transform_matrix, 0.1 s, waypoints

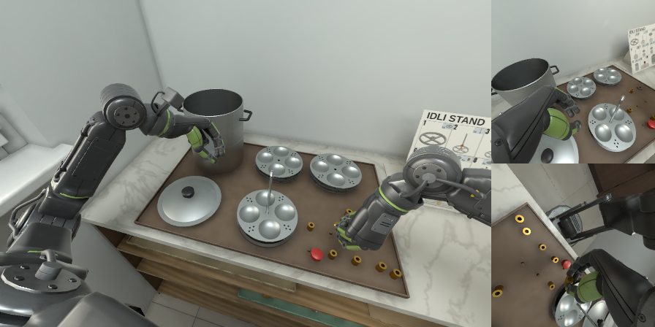R 426 -78 997, 43 43 -79, -86 -7 -51, 10, tips 15 35 124, 23 61 125, 7 58 124, -10 42 56, -22 41 51. L 430 259 1100, 1 -50 -87, -100 -1 -1, 12, tips 15 -33 124, 24 -60 125, 6 -60 125, -10 -40 66, -22 -39 59. Base. Camera 99 34 1437, 67 29 -68, 40 -92 0
right matrix: 0.280 -0.857 0.433 0.426 -0.898 -0.074 0.435 -0.078 -0.340 -0.510 -0.790 0.997; gripper: 0.010; thumb: 0.015 0.035 0.124; index: 0.023 0.061 0.125; middle: 0.007 0.058 0.124; ring: -0.010 0.042 0.056; little: -0.022 0.041 0.051
left matrix: 0.006 -1.000 0.013 0.430 -0.868 -0.012 -0.497 0.259 0.497 -0.008 -0.868 1.100; gripper: 0.012; thumb: 0.015 -0.033 0.124; index: 0.024 -0.060 0.125; middle: 0.006 -0.060 0.125; ring: -0.010 -0.040 0.066; little: -0.022 -0.039 0.059
base: 0.000 0.000 0.000

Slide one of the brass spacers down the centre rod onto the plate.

right matrix: 0.705 -0.597 0.383 0.434 -0.670 -0.382 0.637 -0.049 -0.234 -0.705 -0.669 1.018; gripper: 0.000; thumb: 0.016 0.045 0.120; index: 0.023 0.056 0.123; middle: 0.006 0.055 0.123; ring: -0.010 0.043 0.056; little: -0.021 0.041 0.051
left matrix: 0.015 -1.000 0.013 0.430 -0.869 -0.020 -0.494 0.259 0.495 -0.004 -0.869 1.100; gripper: 0.013; thumb: 0.015 -0.034 0.125; index: 0.023 -0.059 0.125; middle: 0.006 -0.061 0.125; ring: -0.010 -0.040 0.065; little: -0.021 -0.039 0.059
